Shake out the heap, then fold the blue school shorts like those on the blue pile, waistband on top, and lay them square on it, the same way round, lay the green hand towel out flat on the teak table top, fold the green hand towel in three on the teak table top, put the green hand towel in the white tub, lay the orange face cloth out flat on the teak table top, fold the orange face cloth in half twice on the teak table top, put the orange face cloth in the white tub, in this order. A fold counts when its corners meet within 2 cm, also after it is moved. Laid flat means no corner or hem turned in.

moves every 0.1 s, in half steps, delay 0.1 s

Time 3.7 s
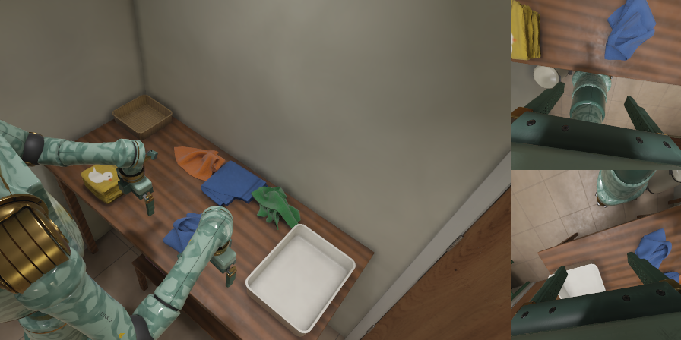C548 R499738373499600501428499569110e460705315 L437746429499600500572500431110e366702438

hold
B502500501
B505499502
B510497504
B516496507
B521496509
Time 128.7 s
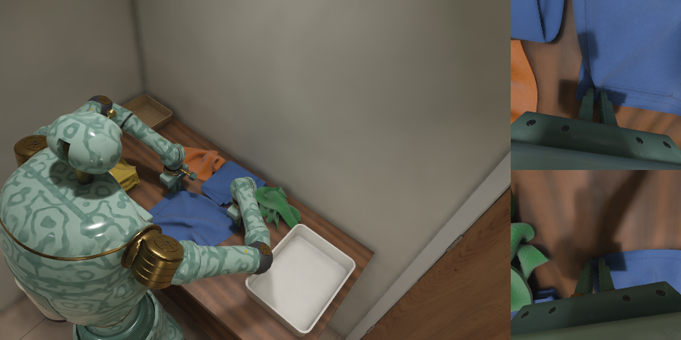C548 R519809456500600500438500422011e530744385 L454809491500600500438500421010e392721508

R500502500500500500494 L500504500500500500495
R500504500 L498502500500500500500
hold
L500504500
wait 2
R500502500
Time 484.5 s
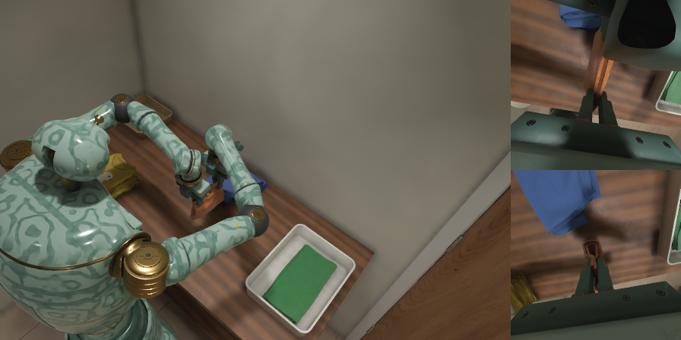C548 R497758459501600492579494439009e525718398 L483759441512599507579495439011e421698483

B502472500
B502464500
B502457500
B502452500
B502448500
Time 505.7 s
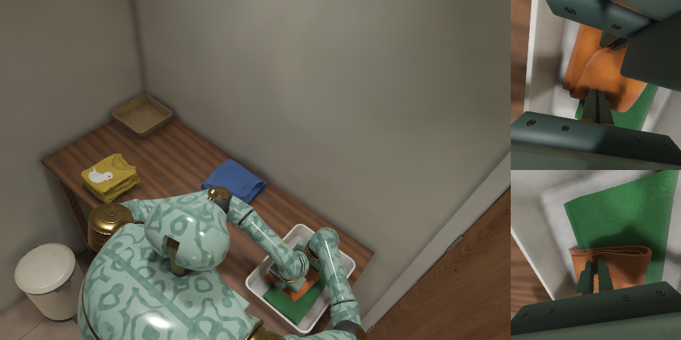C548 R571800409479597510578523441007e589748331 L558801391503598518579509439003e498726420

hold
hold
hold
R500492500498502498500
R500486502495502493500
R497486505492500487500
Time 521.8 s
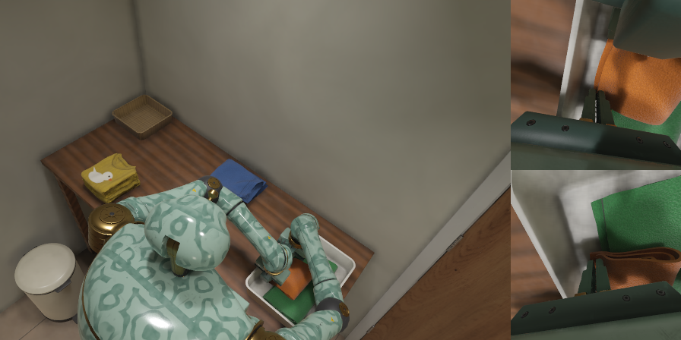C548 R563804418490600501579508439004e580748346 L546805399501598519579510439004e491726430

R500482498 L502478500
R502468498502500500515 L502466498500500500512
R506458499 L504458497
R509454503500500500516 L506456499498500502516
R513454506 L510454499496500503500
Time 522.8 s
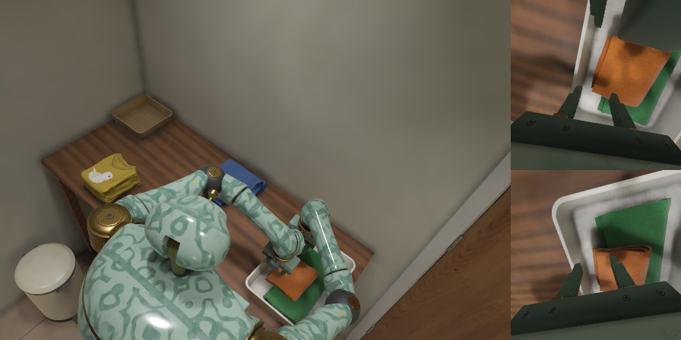C548 R568786421490600502579509439051e585738349 L550786400497599514579511439050e493714431

hold
hold
R497486496500502500509 L491486497500500498509
R497470494498502498521 L483470496499500496521
R497460490498502498500 L477460495497498496500
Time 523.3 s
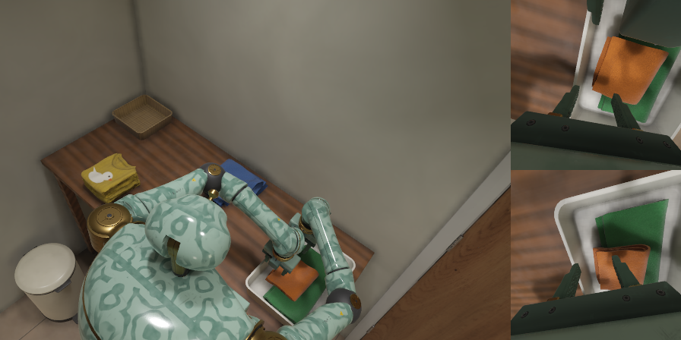C548 R568783420491600501579508439072e586736349 L548783399499599514579510439071e491712433

R496458486500504498514 L473458494497500496514
R495458482499504496500 L469458493497500494500
R497458480497504496506 L463458493497500494506e472476527
R496460474497508496500 L457460496497500496500
R495462468499512496506 L453464499498500498506
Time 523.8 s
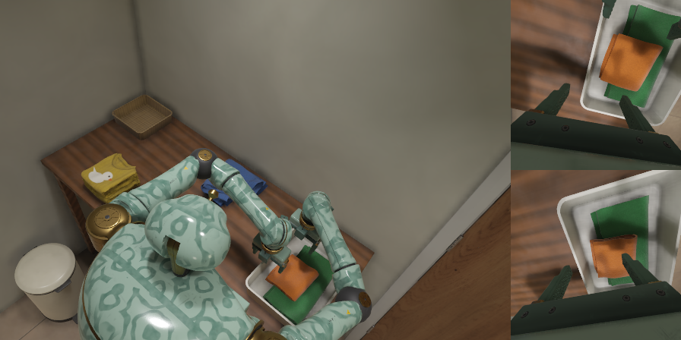C548 R567772415494600500576505435092e591729347 L539772398504599511579504439091e484704440

R498464462499514496500 L449466500
R498468458500514498505 L445468500498500498505
R497472452498514498500 L442472503
R498474450497514496505 L442476507498500500505
R500480449497512496500 L444480506498500500500
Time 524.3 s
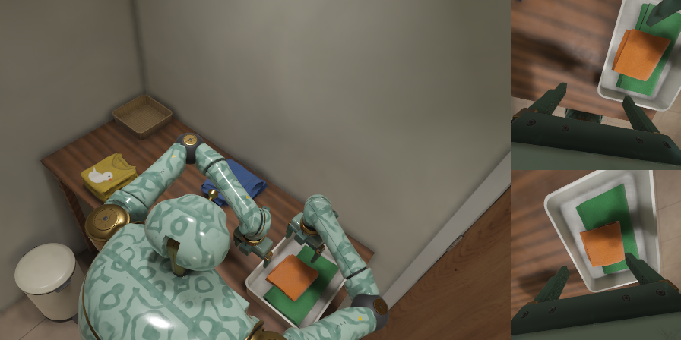C548 R567764403498600500566502425108e598722338 L525764399506599510579501439107e473697447

R500484449500510498503 L446486506498500498503e455490521
R501488453500508498500 L453490507e457498521
R500490462498508498500 L460492506
R501496478 L476496504
hold
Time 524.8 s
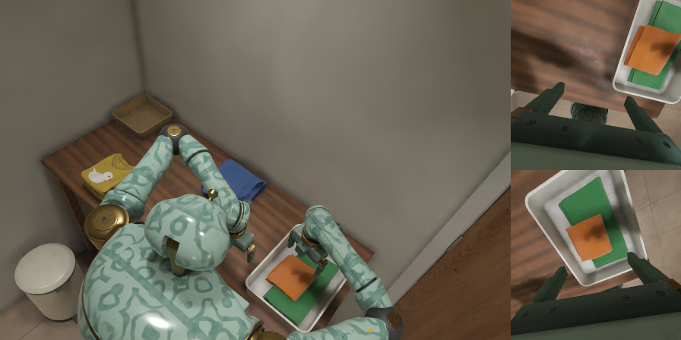C548 R567761393500600500561500420110e602718330 L514761401507599508579500439110e464695451

R500500498
R500498498500500500500
hold
R498500500
hold
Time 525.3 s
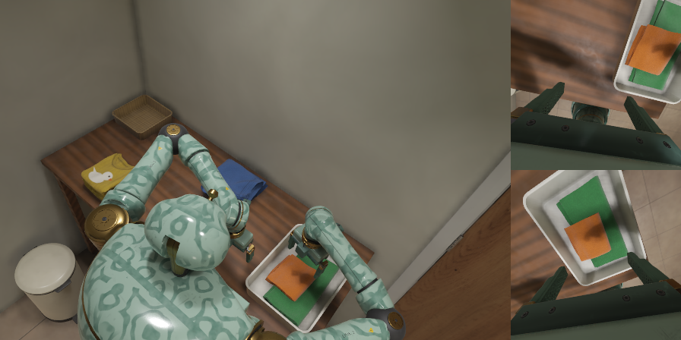C548 R567761392500600500561500420110e602718330 L514761401506599508579500439110e464695451

R500500500
hold
hold
hold
hold
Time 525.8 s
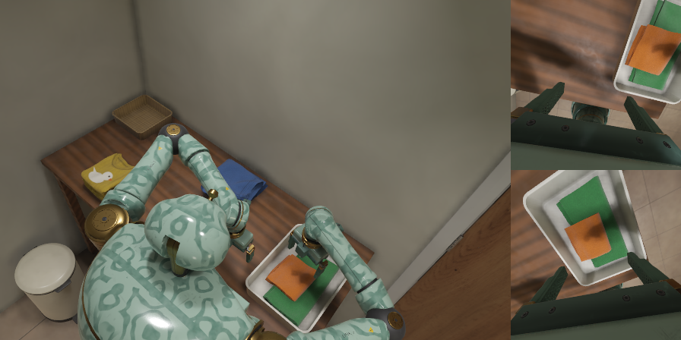C548 R567761393500600500561500420110e602718330 L514761401506599508579500439110e464695451

hold
hold
hold
hold
hold
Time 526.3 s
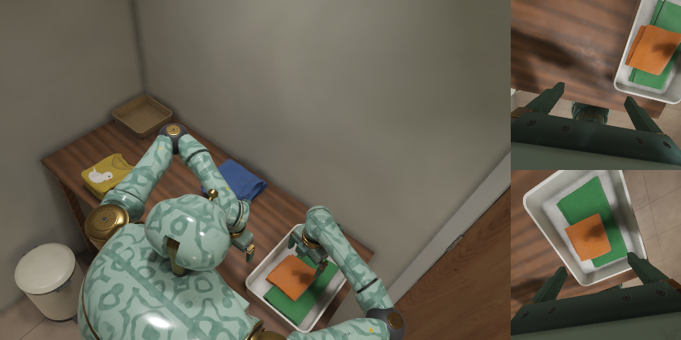C548 R567761393500600500561500420110e602718330 L514761401506599508579500439110e464695451

done
